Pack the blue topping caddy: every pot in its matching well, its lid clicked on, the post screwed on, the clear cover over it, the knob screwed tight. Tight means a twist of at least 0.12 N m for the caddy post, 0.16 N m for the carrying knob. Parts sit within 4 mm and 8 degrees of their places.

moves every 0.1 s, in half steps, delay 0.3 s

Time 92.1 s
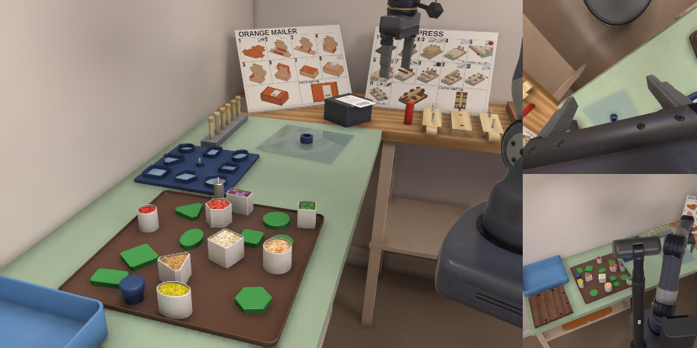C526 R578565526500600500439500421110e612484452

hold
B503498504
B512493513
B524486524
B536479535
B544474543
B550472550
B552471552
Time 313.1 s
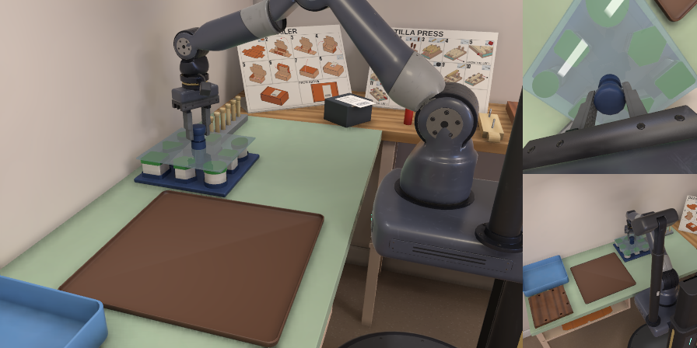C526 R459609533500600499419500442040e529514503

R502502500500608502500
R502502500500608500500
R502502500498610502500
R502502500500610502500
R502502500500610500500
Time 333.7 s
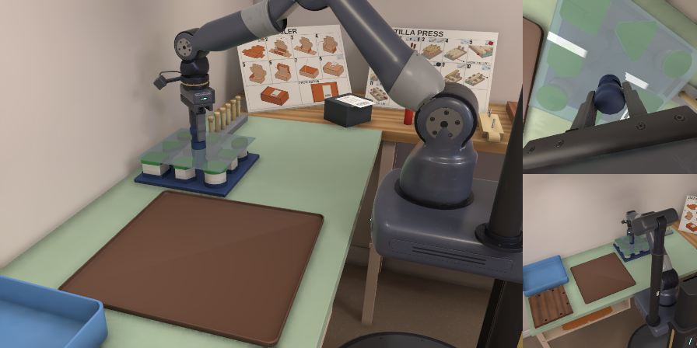C526 R459609533500600500459500591040e529514503

R502498502500502502517
hold
hold
hold
R500492498
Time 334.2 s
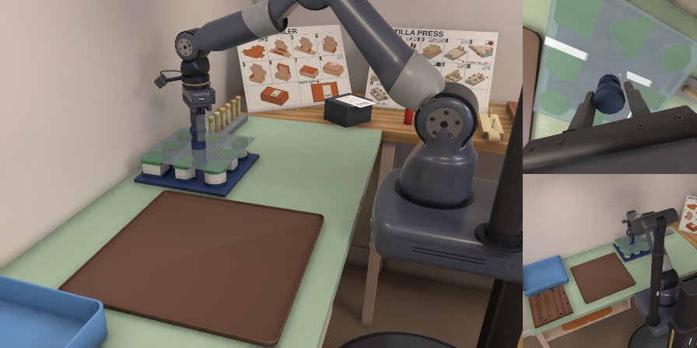C526 R459609534499600500463500593049e530514504

R502478500
R502458500
R504438499
R511424496
R524416489
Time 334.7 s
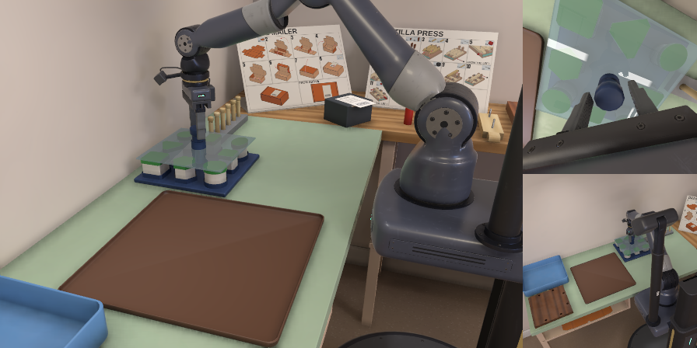C526 R459606534499600500463500593057e530513503

R536420485
R541432482
R538450485500500498500
R526466489
R515480493
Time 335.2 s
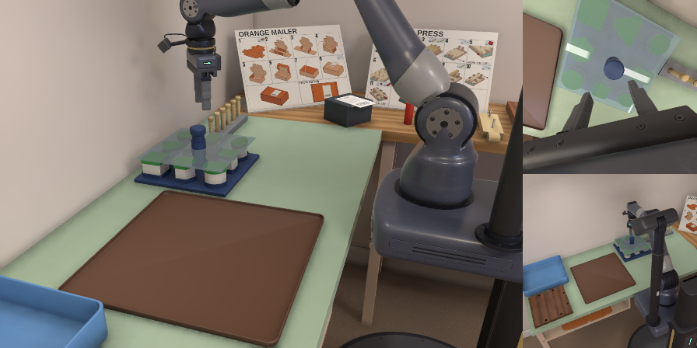C526 R464586531499600500463500593057e539504499

hold
hold
hold
hold
hold
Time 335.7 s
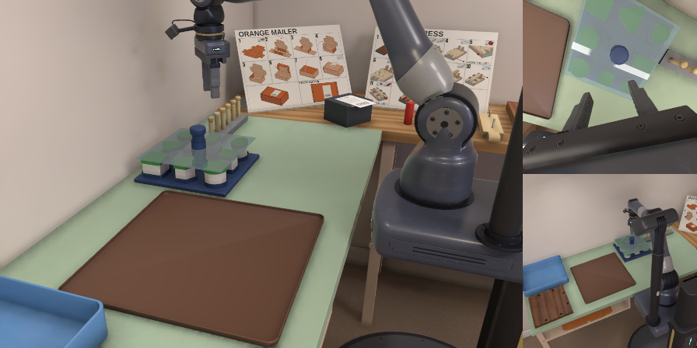C526 R469579529499600500463500593057e545499497

hold
hold
hold
hold
hold
